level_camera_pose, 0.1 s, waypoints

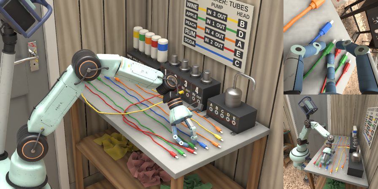R 209 954 1366, 38 69 -62, -57 -36 -74, 26, tips 0 -21 146, 18 11 147, -18 11 147. Base. Camera 975, 1 48 88, 100 -1 0
R552738592538569438443464426026t500500500i500500500m500500500 B500500500

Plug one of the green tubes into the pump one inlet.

R552739592538569438443464426025t500504501i498499500m503499500
